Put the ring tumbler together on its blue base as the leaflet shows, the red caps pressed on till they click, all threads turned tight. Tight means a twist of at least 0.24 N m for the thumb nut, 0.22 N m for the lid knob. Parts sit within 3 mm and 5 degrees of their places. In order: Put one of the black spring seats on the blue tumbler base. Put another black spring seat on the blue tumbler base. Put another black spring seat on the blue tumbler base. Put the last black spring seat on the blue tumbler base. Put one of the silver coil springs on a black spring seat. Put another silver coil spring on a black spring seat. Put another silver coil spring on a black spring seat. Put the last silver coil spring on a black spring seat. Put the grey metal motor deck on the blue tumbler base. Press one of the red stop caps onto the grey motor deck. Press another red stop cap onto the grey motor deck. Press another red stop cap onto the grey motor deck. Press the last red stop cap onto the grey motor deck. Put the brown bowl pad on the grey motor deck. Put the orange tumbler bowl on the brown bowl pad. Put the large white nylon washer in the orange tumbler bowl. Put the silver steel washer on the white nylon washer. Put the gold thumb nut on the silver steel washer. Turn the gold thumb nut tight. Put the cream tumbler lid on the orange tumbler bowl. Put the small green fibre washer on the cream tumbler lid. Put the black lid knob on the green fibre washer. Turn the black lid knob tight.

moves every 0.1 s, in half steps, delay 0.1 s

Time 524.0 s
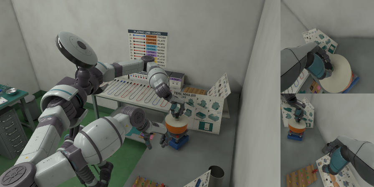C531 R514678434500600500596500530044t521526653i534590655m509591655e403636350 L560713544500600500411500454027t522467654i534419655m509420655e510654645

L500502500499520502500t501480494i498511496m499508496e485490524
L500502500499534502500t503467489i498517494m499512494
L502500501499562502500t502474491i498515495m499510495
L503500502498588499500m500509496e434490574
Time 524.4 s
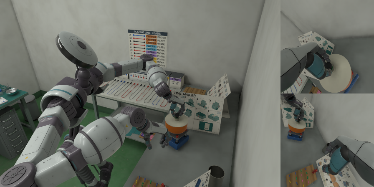C531 R514678434500600500595500530044t521526653i534590655m509591655e404636350 L560713544499600500404499472023t521464653i534420655m509423653e506652651

L502500504498598499500t504472490i498516495m500511495
L502498504497598501500t505468488i498517494m500512495
L503498502496590502500t504469489i497518494m499512495
L503498499494582501500e464480534
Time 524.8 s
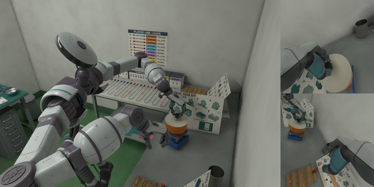C531 R514678434500600500596500530044t521526653i534590655m509591655e403636350 L561713545499600501407499538022t522464653i535420655m509423653e494651663

L503498499497576501500t503470489m499511495
L503498499497574501500
L503498499497572501500t503471490i498517495m500510496
L503498499497572501500e512498489
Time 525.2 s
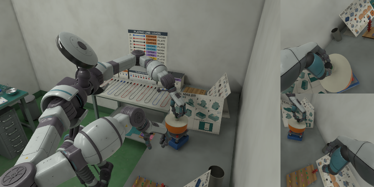C531 R514678434500600500596500530044t521526653i534590655m509591655e404636350 L561713544500600500440500580022t522464653i534419655m509423653e491649665

L501498498499572502500
L501498498499572502500t502472491
L501498498501576503500t501473491
L499498497501584503500m499509496
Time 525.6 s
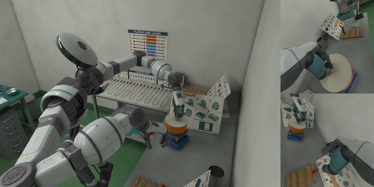C531 R514678434500600500596500530044t521526653i534590655m509591655e404636350 L562713544501600500485500599022t523464653i535419655m509423653e496650661

L500500496501592503500t500475491
L498500496501600503500i497517495
L498498496502600501500
L498498496502570501500e549504439
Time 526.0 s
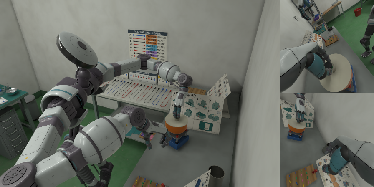C531 R514678434500600499596500530044t521526653i534590655m509591655e404636350 L562713544500600499548501588022t526464653i534418655m508425653e508655648

Lt495474491i498519494m501506497
hold
hold
L496498502502500501500t495479494i498515496m500504499
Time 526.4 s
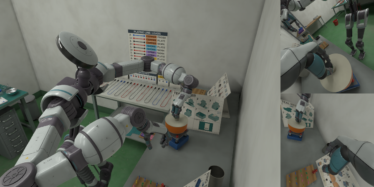C531 R514678434500600500595500530044t521526653i534590655m509591655e404636350 L562713543500600499565501576021t528464653i534418655m508426652e511655644

L497498501502494501500t497492498i499506499m500501500
L497498501502480501500t500501500i499500500m499500500
L496498502501466498500i500499500m500499500
L498498503501442498500
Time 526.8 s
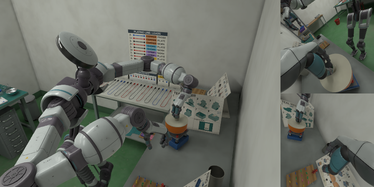C531 R514678434500600500595500530044t521526653i534590655m509591655e404636350 L562713543499600500558501582024t528466653i534418655m508425653e508655647

L498500503500420500500t501499500i500499500m501499500e447486561
L498500506500410500500t501501499i500497499m500498499
L497498505498412499500t499504500i500496500m500493500
L496500502498440499500t496504500i500497500m500491500
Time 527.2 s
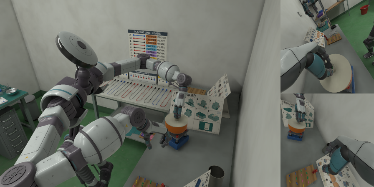C531 R514678434500600500595500530044t521526653i534590655m509591655e403635350 L562713544499600501508499600028t528467653i534415655m508422653e498652658

L500498500497474498500t495502501i500499500m501491501
Lt495500500m501496501
Li500501499
Lt498498500i500503500m500500501
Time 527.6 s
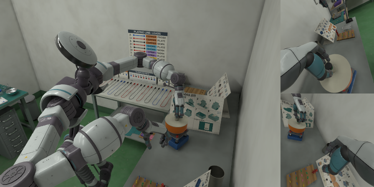C531 R514678434500600500596500530044t521526653i534590655m509591655e403635350 L562713544499600500489500599036t523470653i534414655m509413654e496651661

L497500501500502500500t499495500i500506500m500503500
L497500501500504500500t499491500m500507500
L500500500500506500500t500495500i500506500m500510500
L501500498500506500500t500501500i499501500m500505500
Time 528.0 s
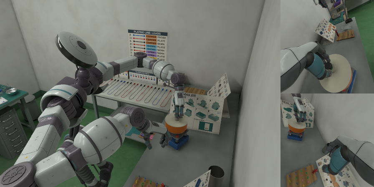C531 R514678434500600500595500530044t521526653i534590655m509591655e403635350 L561713544499600500491500600027t521466654i534418655m509418654e496652661

L501502498500508500500m500505500
L500502500500512500500t501487497i499507498m500504498e510496492
L502500501500520500500t502473492i499513496m499509496
L500500500500530500500t503467489i498516495m499511495
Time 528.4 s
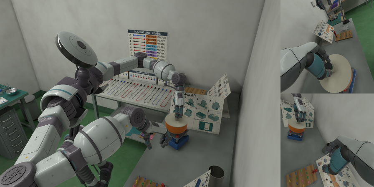C531 R514678434500600500596500530044t521526653i534590655m509591655e404636350 L562713544500600499498501600024t522466653i534419655m509422654e498651659

L501500498500552500500t502473492i498514496m499509496
L499500497502574501500t501472490i498516495m500510495
L499500494502588501500t499470489i498519494m500510495e560508432
L497500493502588501500t496471489
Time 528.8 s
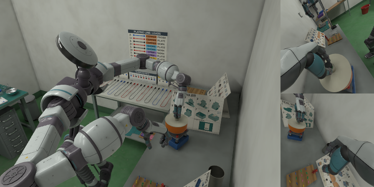C531 R514678434500600499596500530044t521526653i534590655m509591655e404636350 L562713544500600499537501593021t528463653i534418655m508425653e506654651

L496500495502560501500t493472490m500507497
Lt491473490
L494498501502508501500t488473490i498519494m501504498
Lt488474490i498518494
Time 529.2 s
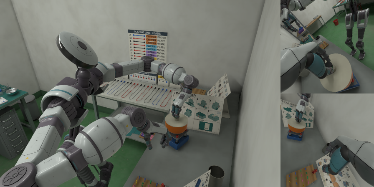C531 R514678433500600500595500530044t521526653i534590655m509591655e404636350 L562713543500600499565501576020t531463653i534418655m508427652e510655645

L496500500t487475491i498518495
Lt494481494i498514496m501503498
L496500500500498500500t496492498i499505499m500501499
L494498501500494500500t501500500i500499500m499500500
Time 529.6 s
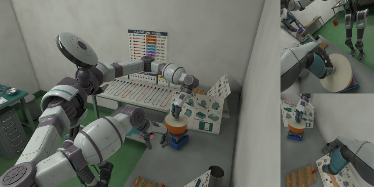C531 R514678434500600500596500530044t521526653i534590655m509591655e404636350 L562713543499600500566501576021t530463653i534418655m508426653e511655644

L496498502500482500500m500499500
L496500502500468500500t500500499i500499500m500499500e478492526
L498500503500444500500t500500499i500499500m500498500
L498500503501422498500t500501500i500497500m500497500
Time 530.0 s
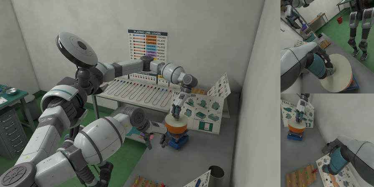C531 R514678434500600500595500530044t521526653i534590655m509591655e403635350 L562713543499600500552500585026t529466653i534416655m508424653e507653649

L497502505500410500500t498504500i500496499m500492500e441486566
L498498503498410499500t495504500i499498499m501490501
L499496502497436498500t493503500
L498498499497470498500t495501500i499501500m501497501
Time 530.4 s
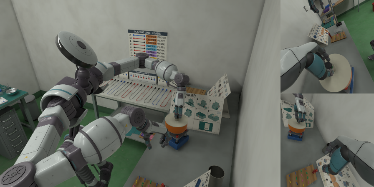C531 R514678434500600500595500530044t521526653i534590655m509591655e403635350 L562713544499600501495499600035t526470653i534413654m508415653e497651660

Lt497500500i500501500
hold
Lt499499500
L500500500500502500500t499496500i500504500m500503500
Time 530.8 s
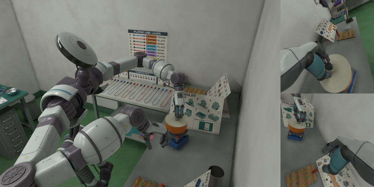C531 R514678434500600500596500530044t521526653i534590655m509591655e403635350 L562713544499600500489500599036t522470653i534414654m509414654e496651661

L499500502500504500500t499492500i500507500m500507500
L500500500500506500500t499490500i500510500m500510500
L500500500500506500500t500494498i500502499m500502499
L501502498500508500500t502482494i498508497m500505497
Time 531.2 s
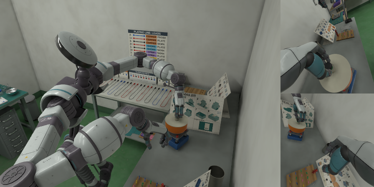C531 R514678434500600500595500530044t521526653i534590655m509591655e403635350 L562713544499600500492500600025t521466654i534419655m509421654e496651660

L500502500500512500500t503472490i498511495m499508495
L501500498500520500500t502476493i498511497m500507497
L502500497500530500500t502474491i498513496m500508497
L500500496500550500500t502472490i498516495m500510496e533504467
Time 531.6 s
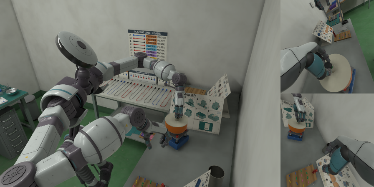C531 R514678434500600499595500530044t521526653i534590655m509591655e404635350 L562713544500600500502500600023t523463652i533418654m509422653e498652658

L499500494502572501500t501470489i498517495
L499500494502586501500t498470489
L496500495502590501500m500507497e561508427
L495498497501564503500t491471489i499519494m500504498
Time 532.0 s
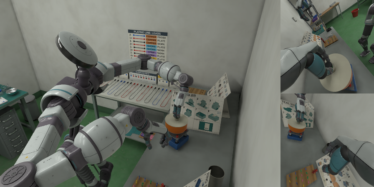C531 R514678434500600499596500530044t521526653i534590655m509591655e404636350 L562713544500600499549501587020t532462652i532416654m508426652e508654648

L494498498502532501500
L493498500502510501500t487472489i499520494
L493498500
Lt485472489
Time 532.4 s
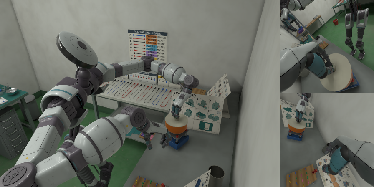C531 R514678434500600500595500530044t521526653i534590655m509591655e404636350 L562713543500600500565501576019t532461652i533416654m507427651e511654644

Lt488476491i499517495m501502499
L494498498500500500500t494490497i500507498m501501499
L494498498500496500500t501500500i499500500m500499500
L496498500500486500500t500501500i499499500
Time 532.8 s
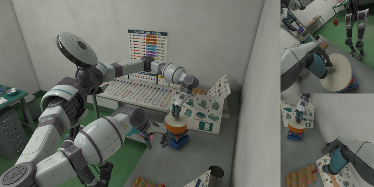C531 R514678434500600500595500530044t521526653i534590655m509591655e404636350 L562713543499600500564501577020t532462652i534416654m507426652e510654645

L494498501500472500500m500499500
L496500502500446500500t500499499i500498500m500499500e465492544
L498500503500424500500t500500499i500497500m500498500
L498500503500412500500t501500499m500497500
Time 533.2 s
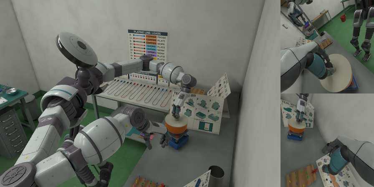C531 R514678434500600500595500530044t521526653i534590655m509591655e403636350 L562713543499600501540500591026t532466653i533414654m507424652e504653652

L496500502498410499500i500499500m500497500e441482562
L497498501497434498500i500501500
L498496499497468498500i500503500
Lm500501500
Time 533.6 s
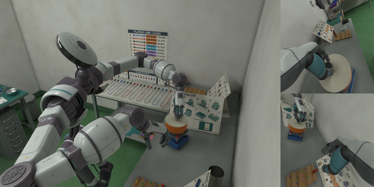C531 R514678434500600500595500530044t521526653i534590655m509591655e403636350 L561712544499600500490500599028t533466652i533413654m507421652e496650660

L502502501
hold
hold
hold
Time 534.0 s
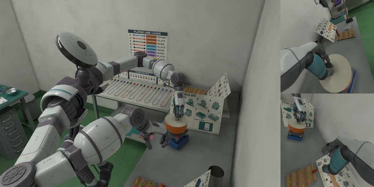C531 R514678434500600500595500530044t521526653i534590655m509591655e404636350 L562713544499600500489500599027t533466652i533415654m507422652e496650661

L497500501
hold
hold
hold
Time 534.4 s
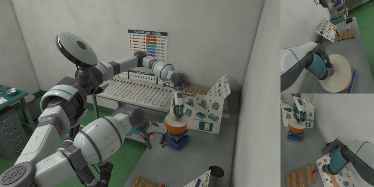C531 R514678434500600500596500530044t521526653i534590655m509591655e403636350 L561713544499600500489500599027t533466652i533415654m507422652e496650661

L500500500500502500500t488502501i501502500m502495502
L500500500500504500500t488499501i501504500
L500500500500506500500t491495501i501504500
L500500500500508500500t497497501i500501500
L502500501500510500500t500496499i499502499m500502500
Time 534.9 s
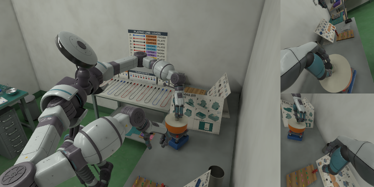C531 R514678434500600500596500530044t521526653i534590655m509591655e403636350 L561713544499600499492500600028t522466653i534418655m509417654e496651661

L503500499500512500500t501485496i499508498m499507498
L501500498500520500500t503473490i498515495m499513495
L501500498500532500500t503467487i498518494m499514494
L500500496500554500500e535506463
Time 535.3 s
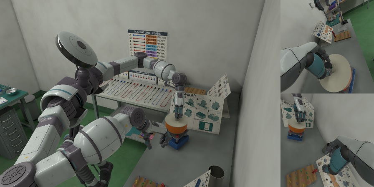C531 R514678434500600500595500530044t521526653i534590655m509591655e404636350 L561713544500600499503501600023t523463653i534418654m508421653e498652658

L500500496502576501500t501468488i498520494m500513495
L498500496502588501500
L496500495502586501500t495469488m500510496e559508431
L495498497502558501500
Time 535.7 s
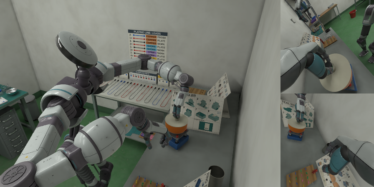C531 R514678434500600499596500530044t521526653i534590655m509591655e404636350 L562713544500600499552501586019t534461652i534417654m508426652e508654647

Lt487470488i497522493m501505498
Lt485470488m501503498
Lt484471488
Lt483472489i497521494
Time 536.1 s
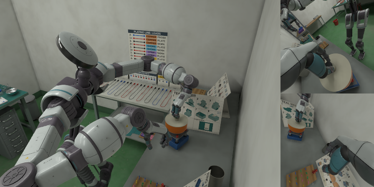C531 R514678434500600500595500530044t521526653i534590655m509591655e404636350 L562713543500600500565501576018t535461652i534417655m507428652e511654645

Lt482473489m501503499
Lt492480494i498516496m501502499
Lt495493499i500506499m500501500
Lt500501500i501500500m500499500
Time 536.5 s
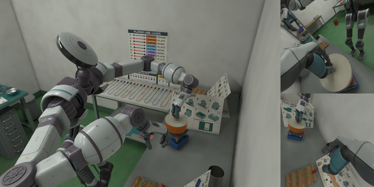C531 R514678434500600500596500530044t521526653i534590655m509591655e404636350 L562713543500600500565501576019t536461652i534417655m507428652e511654645

L494496501i500499500
L494492501m500498500
L494478501t498500500i500499500m500498500
L493464500500500500500t499502499i500497499m500497499
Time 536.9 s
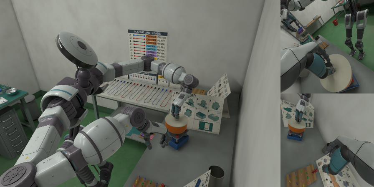C531 R514678434500600500596500530044t521526653i534590655m509591655e404636350 L562712543499600500566500575023t536464652i534416655m507425653e511654644

L475454498500486500500t495508500i500493500m501490500
L454456494500472500500t491511501i500491500m501486502
L433460493500464500500t490513501i500490500m502485502e454476556
L423466491500462500500t492509501i500494500m501490502e448478559
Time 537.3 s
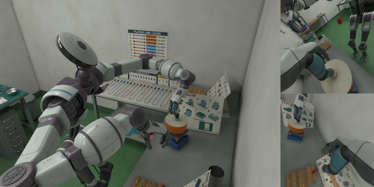C531 R514678434500600500595500530044t521526653i534590655m509591655e404636350 L553702542500600500553500585044t528473653i534406655m508412653e505650651

L418468490498460499500t495505500i500498500m501494501e446480558
L418470490497460501500t496502500i500501500e445484555
L418474490497462501500e446486551
L421470490497462501500
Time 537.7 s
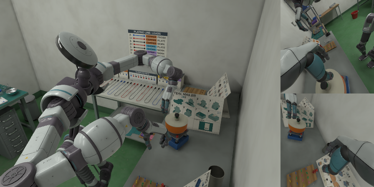C531 R514678434500600500595500530044t521526653i534590655m509591655e404636350 L537696540500600500528500596053t522478653i534405655m509406654e495646662

L427472491497464501500
L436478492499470502500
L452482493499478502500
L466488494497484501500
